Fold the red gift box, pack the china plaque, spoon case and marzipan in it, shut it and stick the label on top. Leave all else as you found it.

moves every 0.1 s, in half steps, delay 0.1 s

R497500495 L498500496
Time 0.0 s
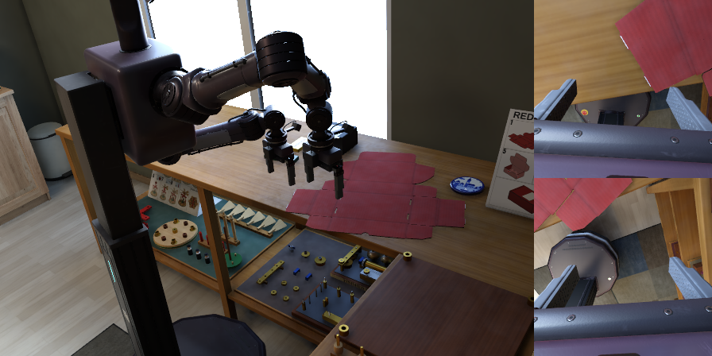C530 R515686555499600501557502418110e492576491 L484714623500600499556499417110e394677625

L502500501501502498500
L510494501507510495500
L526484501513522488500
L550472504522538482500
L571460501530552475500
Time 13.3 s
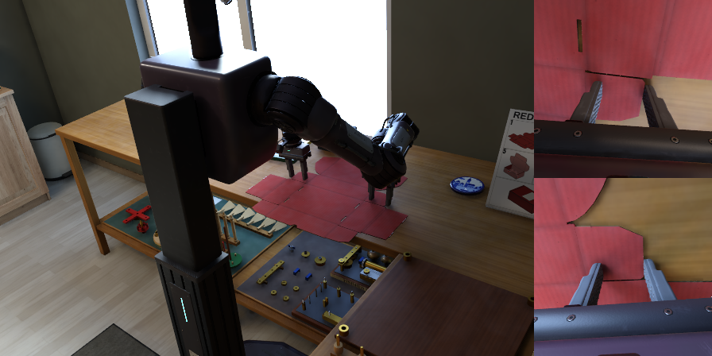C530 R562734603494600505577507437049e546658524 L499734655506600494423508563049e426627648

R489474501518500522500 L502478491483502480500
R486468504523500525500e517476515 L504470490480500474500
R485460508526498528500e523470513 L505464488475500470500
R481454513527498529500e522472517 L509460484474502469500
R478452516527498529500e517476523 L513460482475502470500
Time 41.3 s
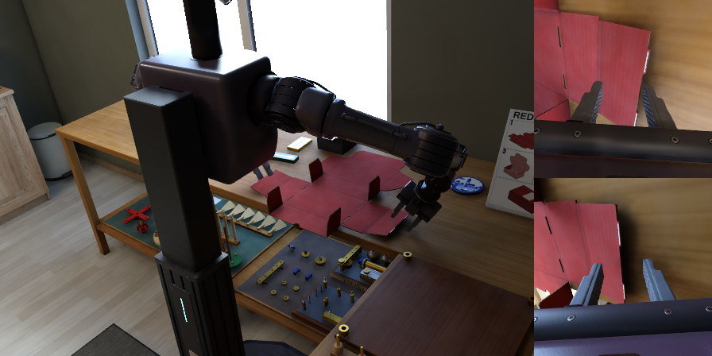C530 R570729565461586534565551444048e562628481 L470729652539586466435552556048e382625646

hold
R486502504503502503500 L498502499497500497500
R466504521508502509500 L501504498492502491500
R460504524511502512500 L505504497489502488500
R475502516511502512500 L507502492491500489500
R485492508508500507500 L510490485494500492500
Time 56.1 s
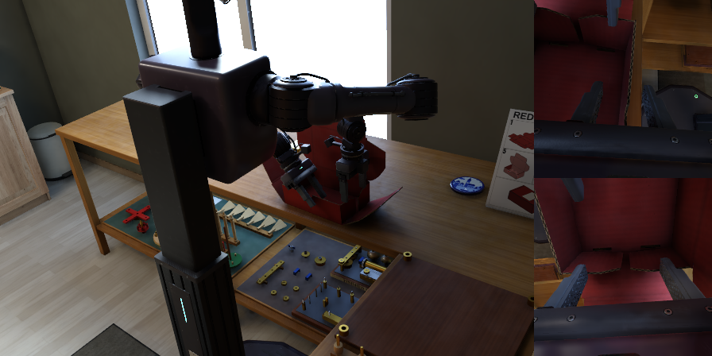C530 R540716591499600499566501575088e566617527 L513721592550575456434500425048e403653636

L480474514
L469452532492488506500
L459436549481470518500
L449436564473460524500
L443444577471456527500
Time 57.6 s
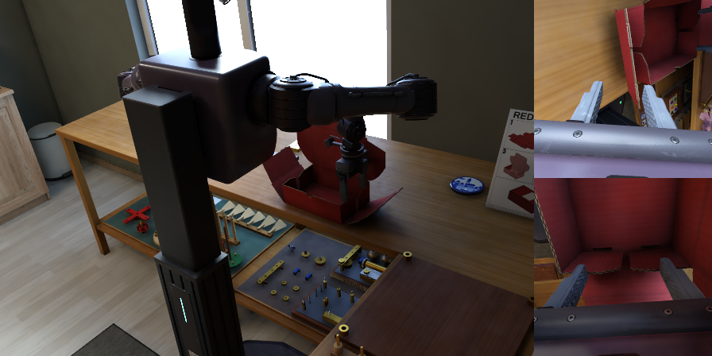C530 R540716591499600499566502575088e566618527 L471701651548576457541436435048e372628640

L492540515485472517500
L496516502
hold
hold
L520526486500502500500
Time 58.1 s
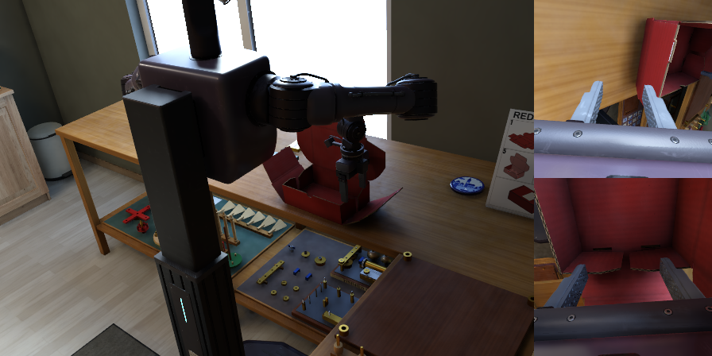C530 R540716591499600499566502575088e566618527 L470707655548577457557436449048e374631640

L541548478
L543546469500502500500
L537530464
L537502461504500501500e555518514
L539478459506500505500
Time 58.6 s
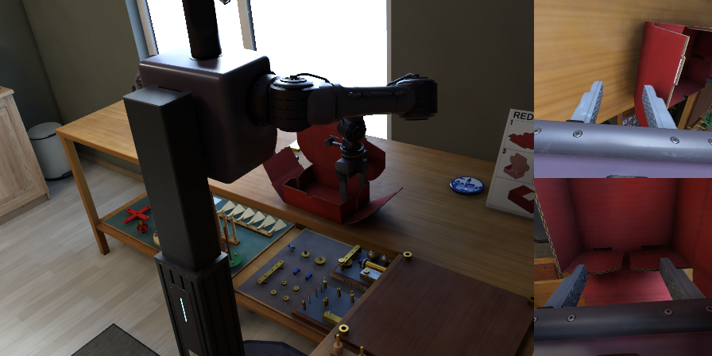C530 R540716591499600499566502575088e566618527 L479716648547576456557436449048e381638640

L541470459506500505500
L542476455506500505500
L547482453506500505500
L547488453506500505500
L543498458505500504500
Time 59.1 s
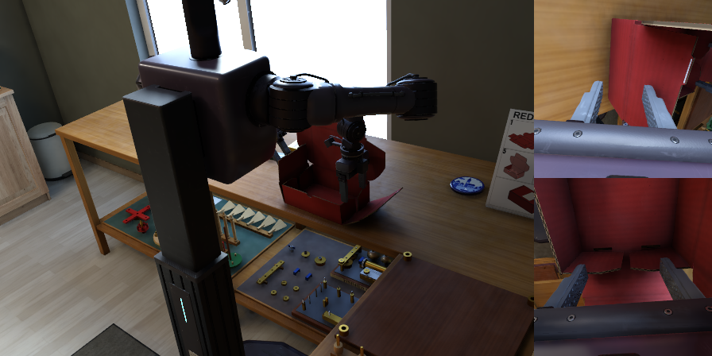C530 R539716591499600498566502575088e566618527 L492709637543581461560442445048e387639642

L536506462503500503500
L529516470503498505500
L525520474505500507500
L519524479508500507500
L513526485508500507500
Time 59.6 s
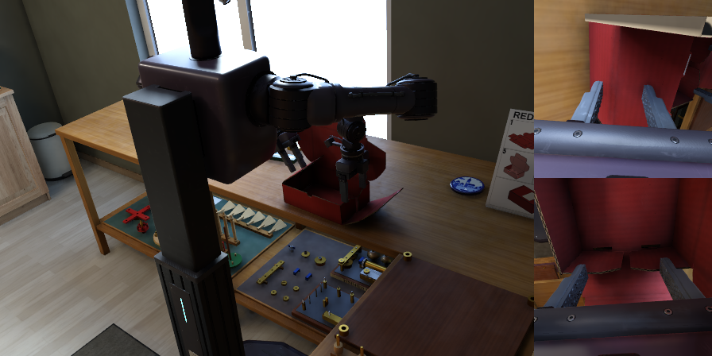C530 R540716591499600498566502575088e566618527 L500712629539585464563447443047e397644642

L506528490506500505500
L502526494506500508500
L500522494514500518500
L500520494521500524500
L500518494524500527500e593484507
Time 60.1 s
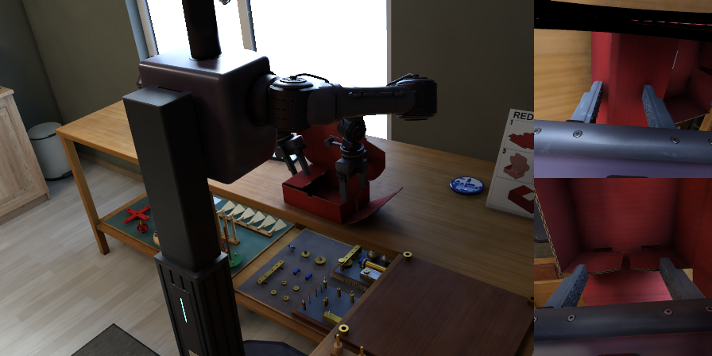C530 R539716591499600498566502575088e566618527 L502717628529592473568460438048e404645642

L501518496526500528500e601472509
L504522498526500528500e611472502
L506526502526500525500e606482489
L509524508527498508500
L511524512528498490500
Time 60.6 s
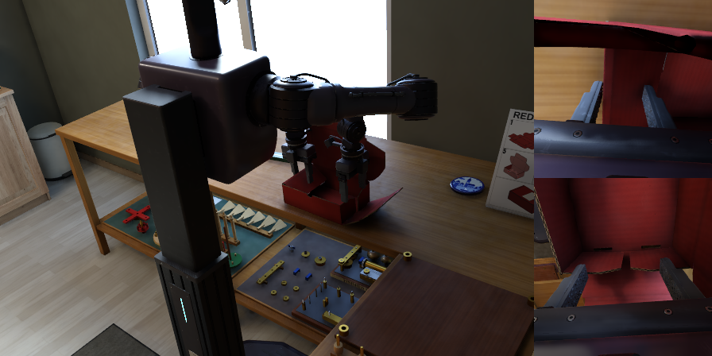C530 R539716591499600499566502575088e566618527 L503722628507600496573493432048e424640643

L512524513526498483500
L514524515526498480500
L514522515526500480500
L512522513527500481500
L512522513527498481500
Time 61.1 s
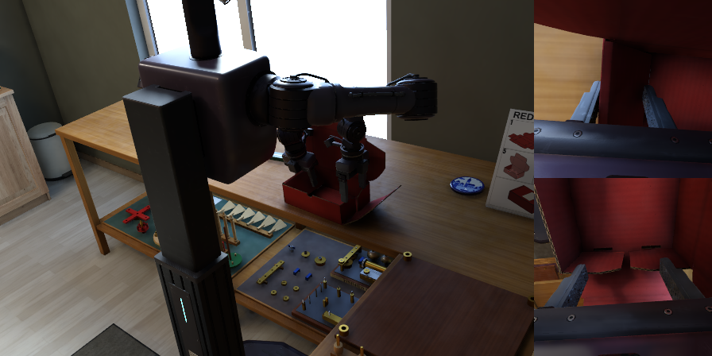C530 R539716591499600498566502575087e566618527 L507727632522595521573498432048e421642643

L511520512524498481500
L506514508516500488500
hold
hold
hold
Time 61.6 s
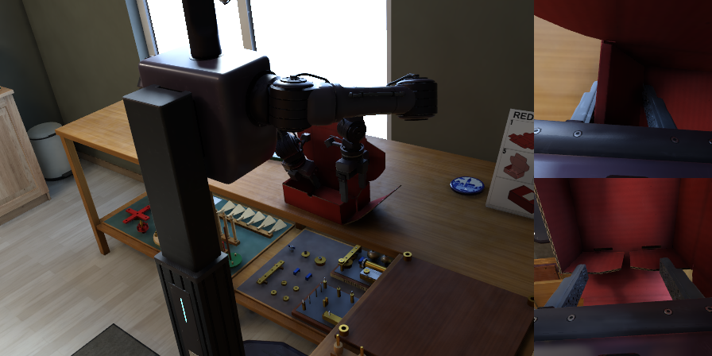C530 R539716591499600498566502575087e566618527 L509730634532588535573500432048e418643643

R493526486500500500461 L496502502500498500490
L493502505500498500460
L491502508500500500460
R493522486 L488502508500500500460
R493506486 L488502508
R493484483499504502500 L489500506502500501473
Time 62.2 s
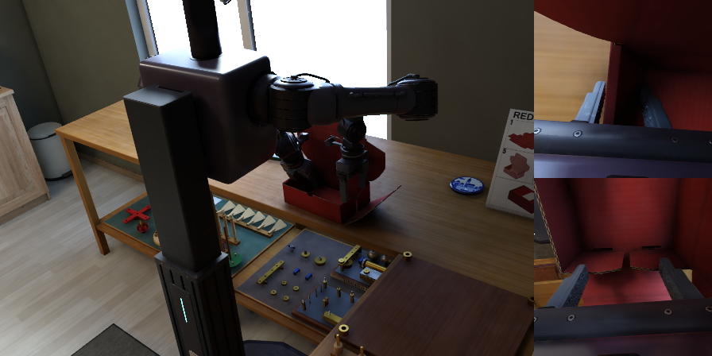C530 R539717591499600499566501575080e566618526 L508730636532588534574499433034e415643643

R507458480506524511500 L489502506e517494502
R519446469516546522500 L490504505
R542454449518564531500 L494502500
R560468435517574539500
R572480430513576546500 L498504496
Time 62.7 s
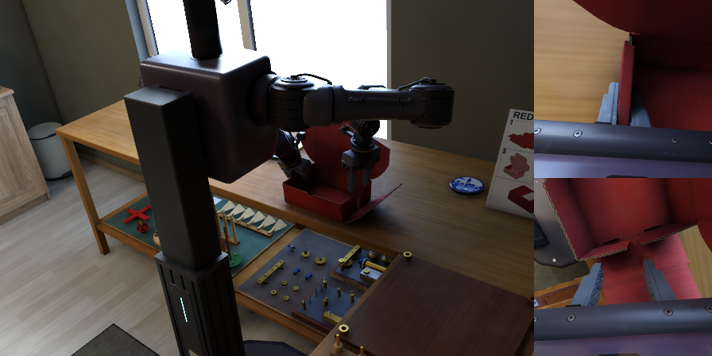C530 R544706584486598510586507551048e570615505 L506730638532588534574499433010e414641644

R578492433509574550500 L497510497
R578514438506570553500e487502457 L497516500
R572534446502568558500 L497522500
R564546455497564561500 L496530502
R550554464493558563500 L496536502
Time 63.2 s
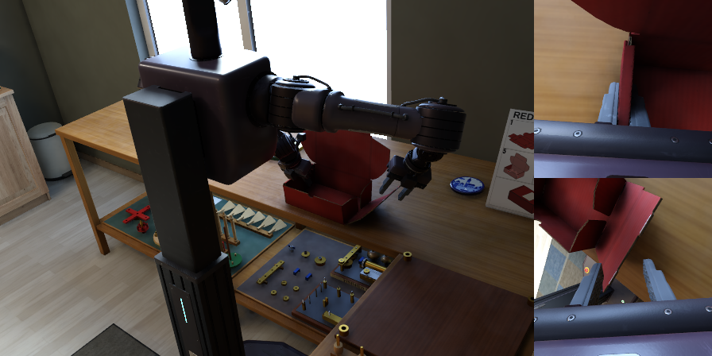C530 R565706567457582538586550489048e563613476 L506730637532588536574500433009e414642644

R529548483492546554500 L496536502
R508536497493534544500
R497520503496518526500 L496526502
L496518502
hold
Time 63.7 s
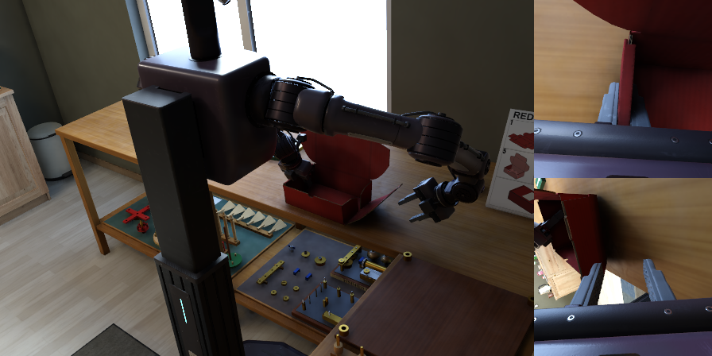C530 R573717562442562553546579459048e564622481 L506731637532588535574500433009e414642644

hold
R480510520495500493500
R466518539489500488500
R457522542
R460518537498500496500
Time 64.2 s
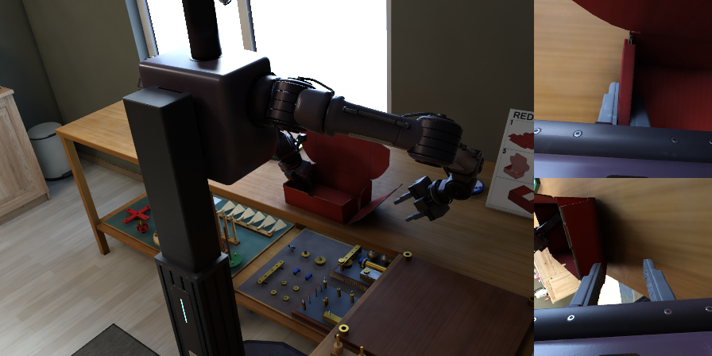C530 R570719567444566550549575456048e564622481 L506731637532588535574500433009e414642644

R457492534495500493500
R454460537489500488500
R450452541486500485500
R446458546486500485500e516498549
R442470550486500485500e518504564
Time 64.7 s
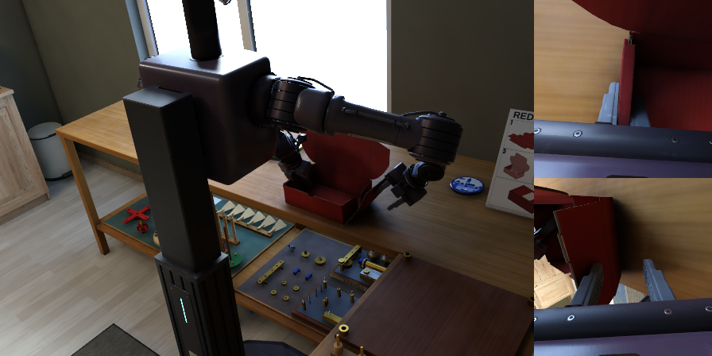C530 R558714577451574545555567450048e564621481 L506731637532588535574500433009e414642644

R442480550486500485500
R448494544491500489500
R457504537
R466516526495500496500
R473522522494500495500
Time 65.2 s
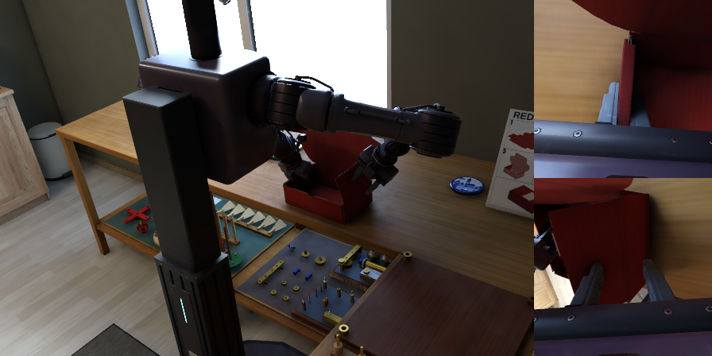C530 R544709590459583538561556444048e567622490 L506731637532588535574500433009e414642644

R477526517494500495500
R482528514495498493500
R489526506494498492500
R493526502491500492500
R494524500486500485500
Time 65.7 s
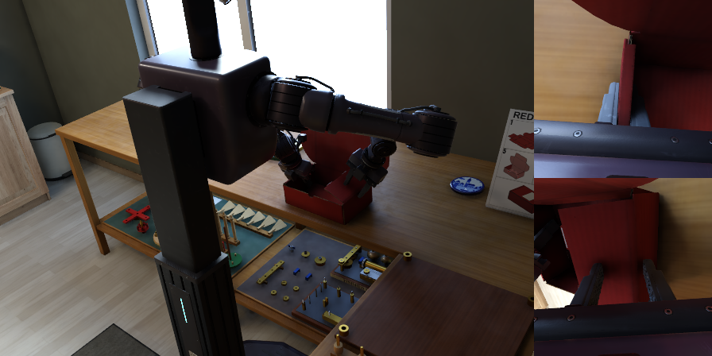C530 R539715594464587533565549442048e567626498 L506731637531588535574500433009e414642644

R496520499479500476500
R496518499476500473500
R497518500474500472500e492502603 L496516502
R500522503473500471500e486500613
R503526505475500470500
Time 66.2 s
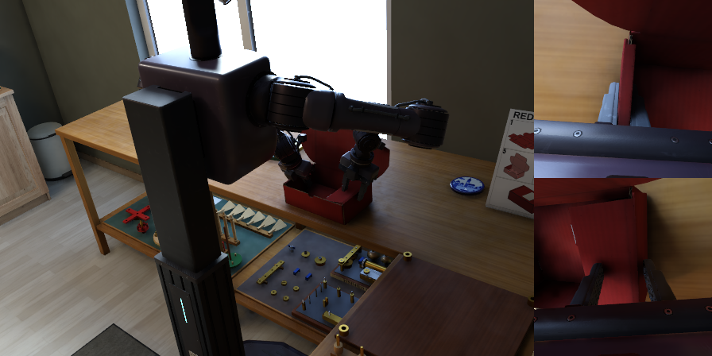C530 R539719595483597516572523435048e567627513 L506731637531588535574500433009e414642644

R509528511493502472500
R514526512510502474500
R514524512520502475500
R515520513522500474500
R515520513520500475500
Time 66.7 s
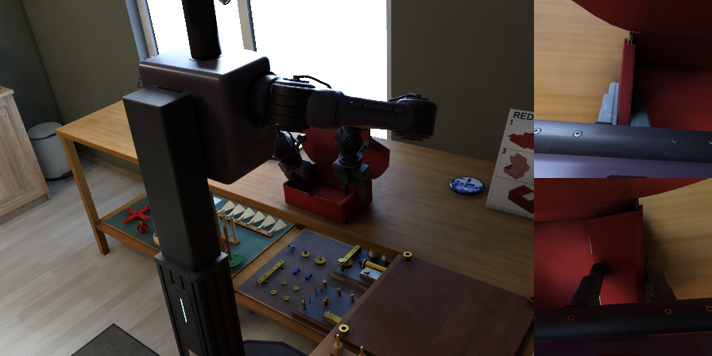C530 R541725598508599515574504433049e565628522 L506731638532588535574500433009e414642644

R514520515520502475500
R511520515521502476500
R511518512520502477500
R508512507513500485500
hold
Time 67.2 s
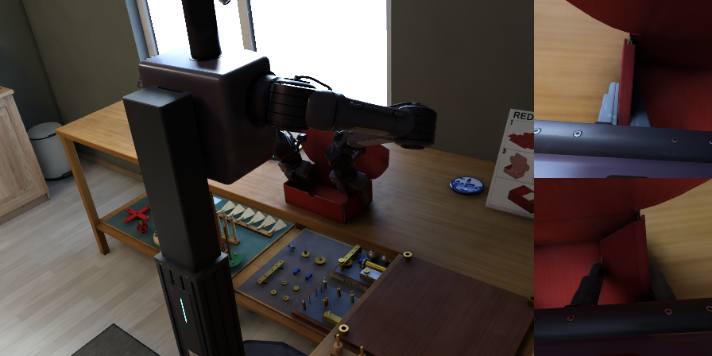C530 R545729602530590533574500433048e564632520 L506731638532588535574500433009e414642644

hold
hold
R503502497500500500460 L498518499500500500517
R505502494500500500460e498496517 L501522498
R508504491498500499460 L501530498
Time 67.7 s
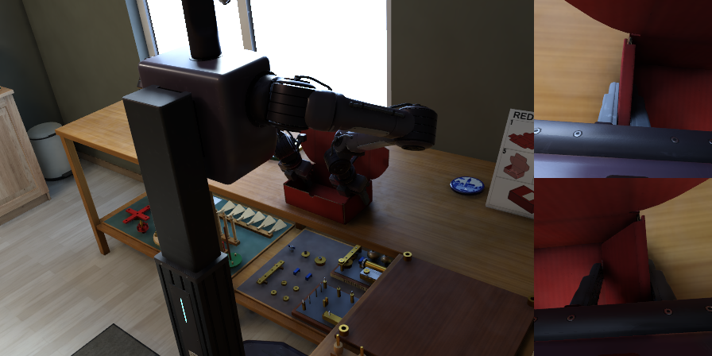C530 R545729602532588535574500433049e564632519 L506731638531588535574500433009e414643644

R511504488 L500538500
R508504491 L499544502
R505504494 L499548502e529508491
R504506495 L497552503
R501506498 L497554503
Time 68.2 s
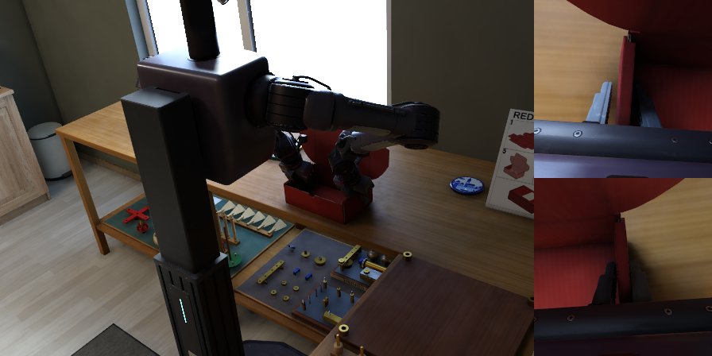C530 R548729599532588536574501433013e565630517 L506733637531589532574499432026e415643643

L499554504
R500504503500500500500 L500504503500500500500
R500504503500500500497
R500502500500500500497
hold
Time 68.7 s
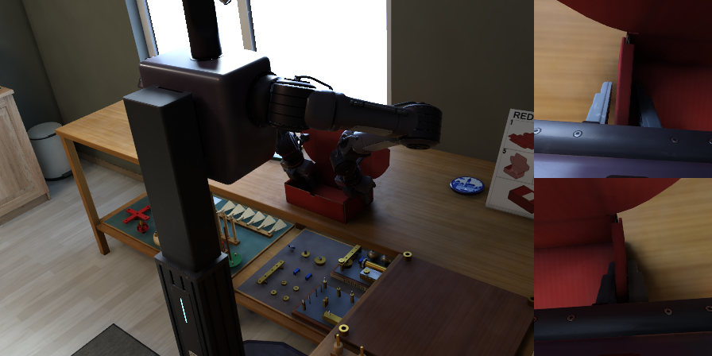C530 R549729600532588536574500433010e566630516 L507733637529591530573498432026e416643643

hold
R494508498499500502500 L492508501507498495500
R494514500497500500500 L490508502511496494500
R494520500 L492512501510498495500
R496528499 L491518498
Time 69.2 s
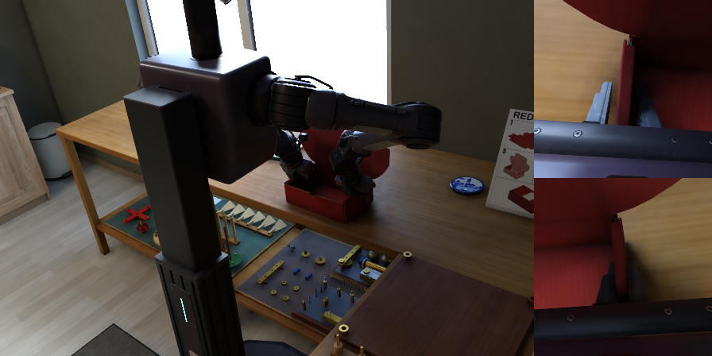C530 R549729600532588535574500433009e565630516 L507732638532588535575499433026e415642644

R496536499497500503500
R496540499
R496536499
R496534499
hold
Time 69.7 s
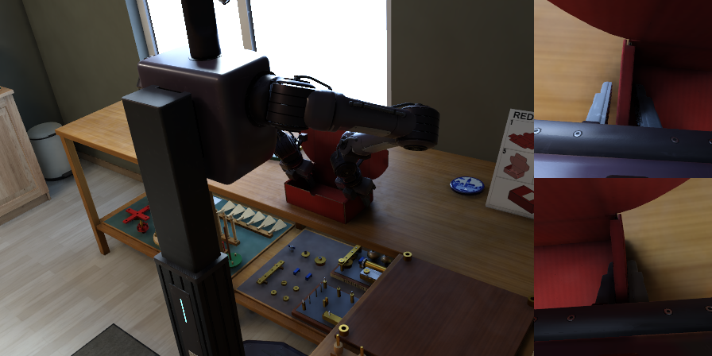C530 R549731600532588534574500433010e565631517 L507732638532588535575500433026e415643643

hold
hold
R496530499
R496530499500500500517
R496532499
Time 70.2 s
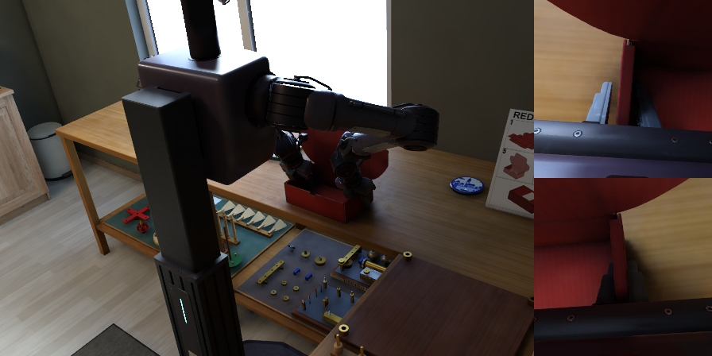C530 R549732600531589534574500433009e565631517 L507732638531588535575500433026e415643643

R496534499
R496540499
R496544499
R497546500
R500548500
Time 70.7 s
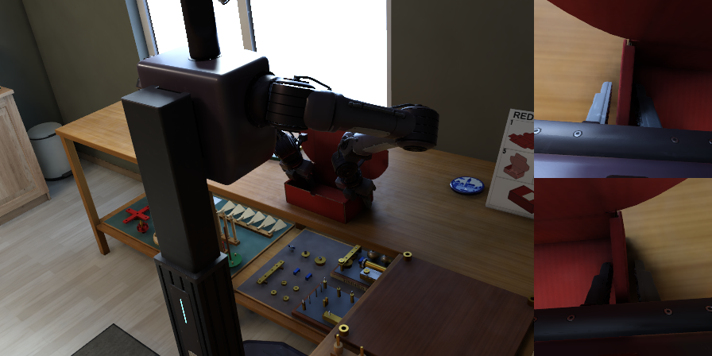C530 R549732600529590533574501433027e565631517 L507732638532588535575500433026e415643643

R500548500
hold
hold
R499502502500500500500 L500502503500500500500
hold
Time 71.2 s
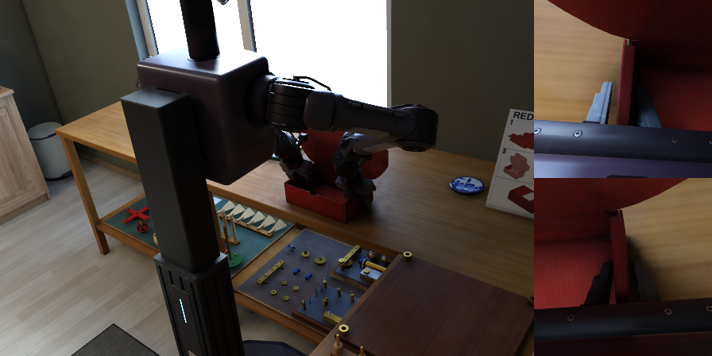C530 R548733600528590533575501434027e565632517 L507732638531588535575500433026e415643643

hold
R497504495
hold
R497496492504502493540 L494498498
R499480492508504488540 L500484503501502498500
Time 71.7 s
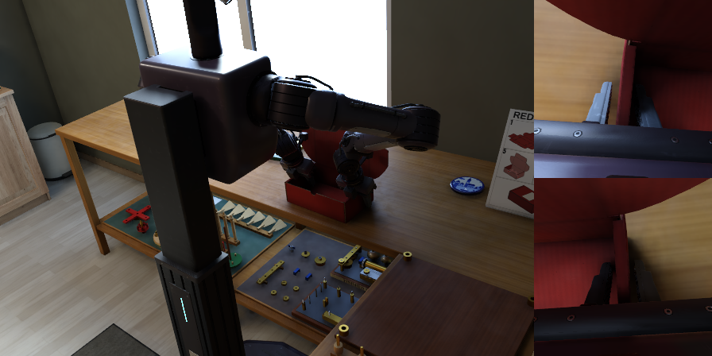C530 R549732601527591532575501434027e565631517 L507731639531589534575500434026e415643643

R498454487509506487540e503490505 L498460499501504498500
R484430478505504494540e507478501 L486438485500502500500
R481420470501502498540 L477426475499502502500
R491418462498502499540 L474424472500504503500e513484506
R521436455498502499540 L485434460501518514500e543482506
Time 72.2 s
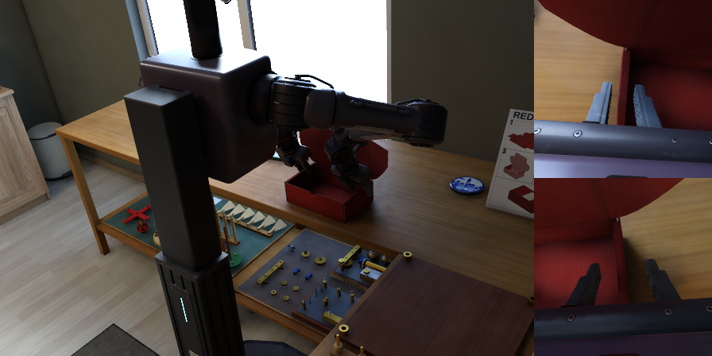C530 R547716595533587535573500431062e567627511 L505716637532589533573499431026e412640645

R563464449498504499540 L505448446500544530500e587468504
R594488447500506500540 L519462439498554536500e605446505
R606502447499506502540 L521470446498550533500e597434502
R606508449499504502536 L513480461497534521500e568448499
R602510451500504500500 L500492482499514510500
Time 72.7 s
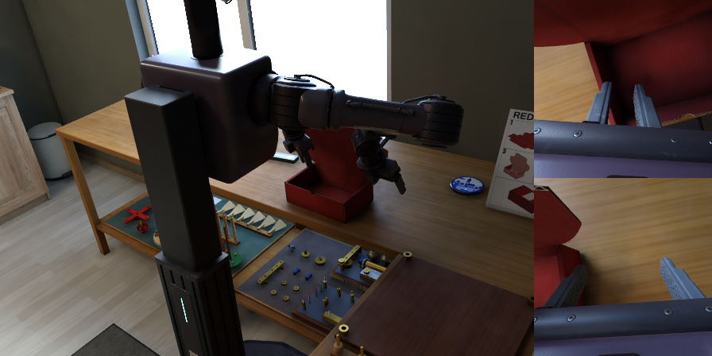C530 R568708582535588533570500428096e568617491 L508704624521595522540512409026e429629647

R599510454500504500500
R601510455500504500500
R603512455500504500500
R605514454498504499500
R602514454498504499500e512506532
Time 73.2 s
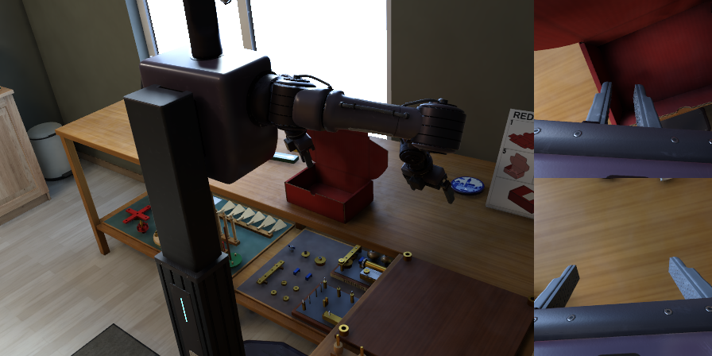C530 R597711570535588532567500426110e564613477 L508703623520596521537513408026e432625647

R602514454500504500500e515508540
R592510459500504500500e517514547
R573508466500504500500e519514551
R547504477e517516550
R519502490
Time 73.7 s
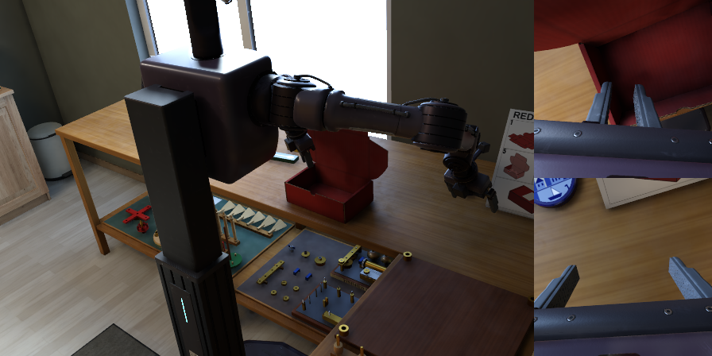C530 R622714560536588530564500423110e564613476 L508703623520596521537513408026e432625647

hold
hold
R495500496
B502500505
B506499519
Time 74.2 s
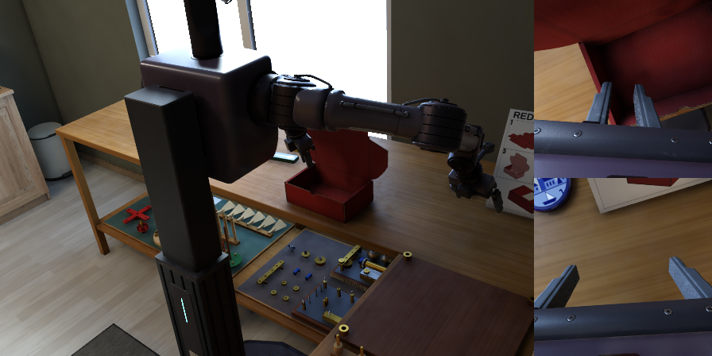C530 R624714560536588530564500423110e564613477 L508703623520596521537513408026e432625647

B512498537
B516498549
B517498551
B515498543
B509499526
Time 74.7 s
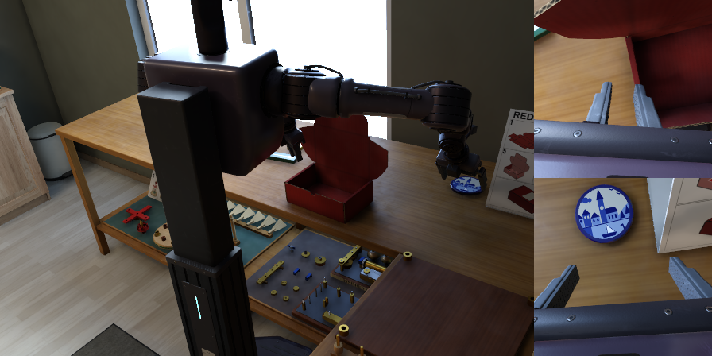C530 R622714593531588535575500434110e575613499 L498704638516596524551513415026e421625649

L496496489500502500500
hold
hold
hold
hold
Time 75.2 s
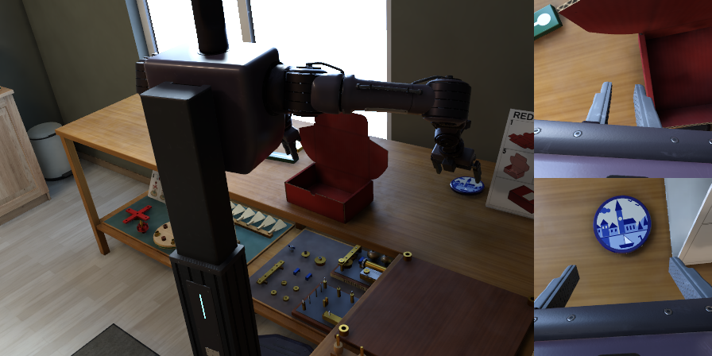C530 R621714597530588537577500436110e577613506 L496703639516596524552513416026e417625650

L496504502
hold
hold
hold
hold
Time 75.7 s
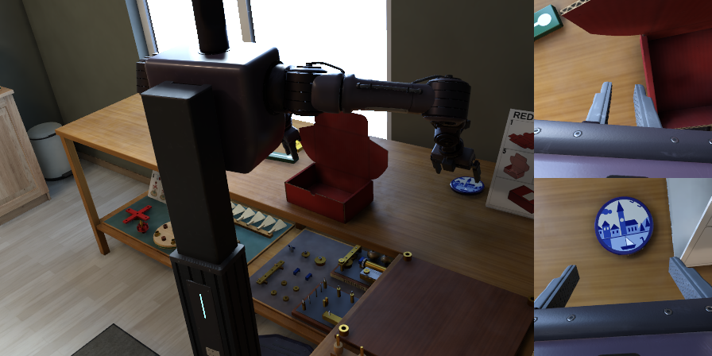C530 R621714599530588536577500436110e577613506 L496703640516596524552513416026e417625650

R512532513499500502500 L496500499
R529564528
R529572531497500500500
R523562523497500500500
R515546516
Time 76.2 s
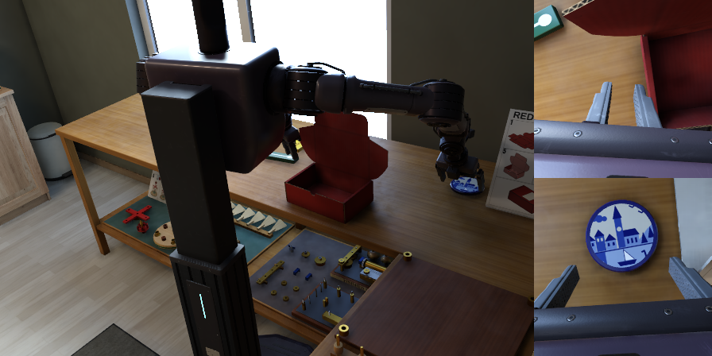C530 R627727604529589535577500436110e578619517 L496703641515596524552513416026e416625650

R512530511
R514514518
R513504525500498500500
R504500517
R496498505
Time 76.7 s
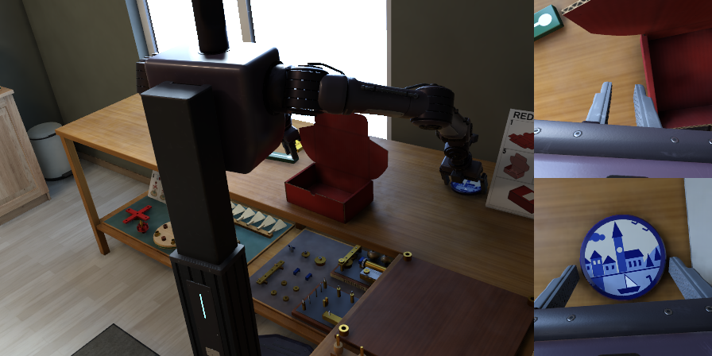C530 R632733611529589535577500437110e577625528 L495703640516596524552513416026e416625650

hold
hold
hold
hold
R483502501
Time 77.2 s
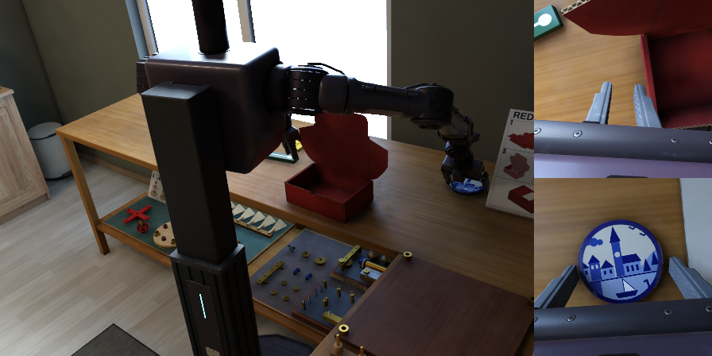C530 R633732610529589535577500436110e576625529 L496703640516596524552513416026e416625650

R482502503
hold
hold
hold
R484500500500498503484
hold
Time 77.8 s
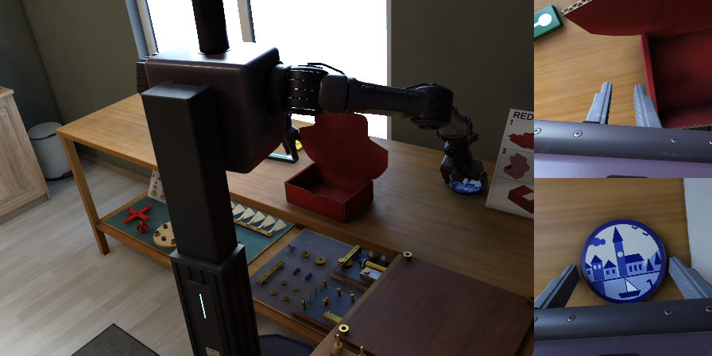C530 R633733611529589535577500436110e576625529 L496703640516596524552513416026e416625650

R486500501500498500500
hold
hold
hold
R483500501
R484488500
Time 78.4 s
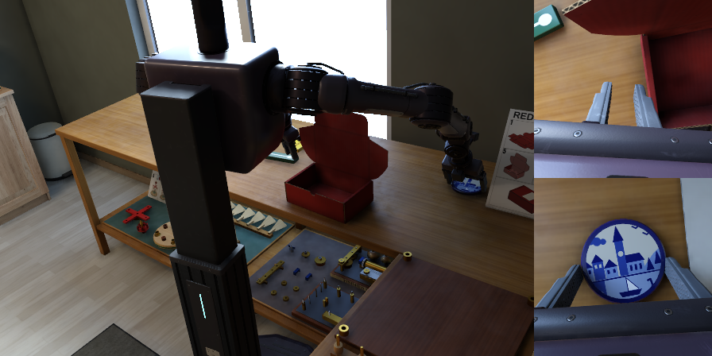C530 R633732611530589534577499436100e576625529 L495703640516596524552513416026e417625650

R489468498
R495448496500500500500e498488536
R491452498e498490541
R491476498
R493496496
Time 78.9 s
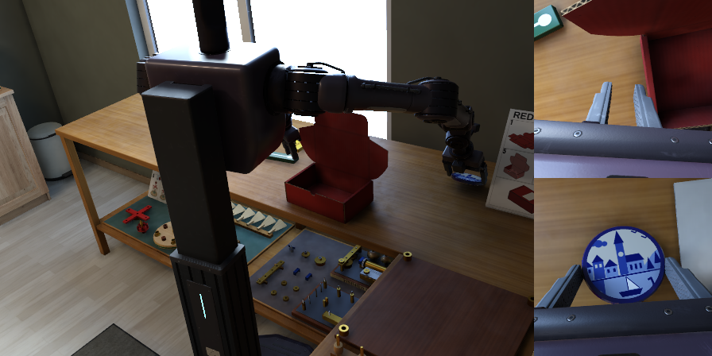C530 R633723611529589535577500436100e578620526 L496703640516596524552513416026e416625650

hold
hold
hold
hold
R498496493
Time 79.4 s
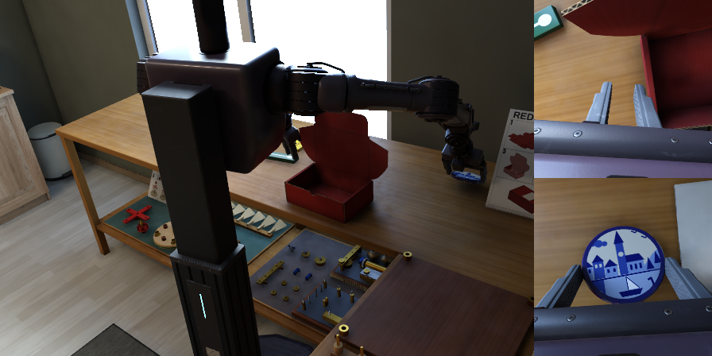C530 R632723611529589535577500436100e578619526 L496703640516596524552513416026e416625650

hold
hold
hold
R495514493
R495530493
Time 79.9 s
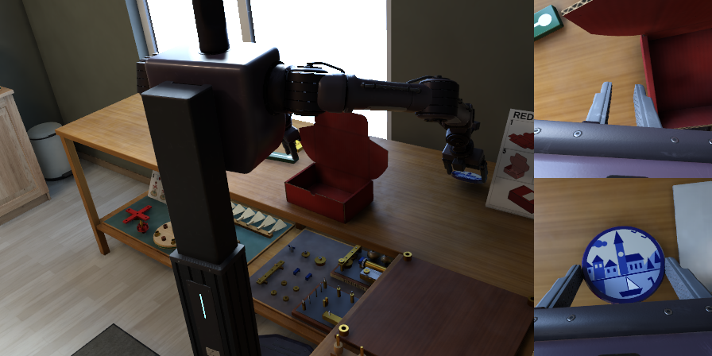C530 R633723611529589535577500436100e578619525 L496703640516596524552513416026e416625650

R494532495
R494524498
R493520496
R490516496
R487512497
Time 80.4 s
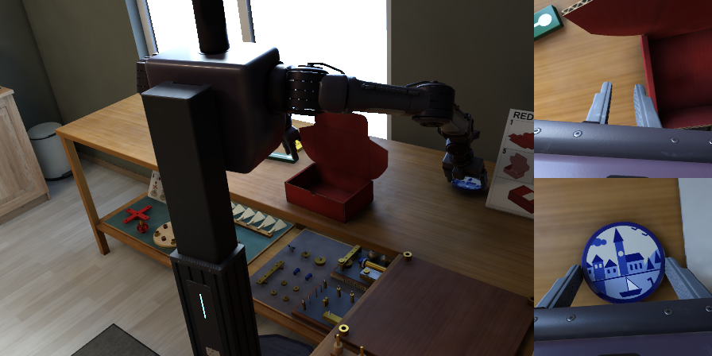C530 R633731611529589535577500436100e577624529 L496703640516596524552513416026e416625650

R487510497
hold
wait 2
R480506501500496503510
hold
hold
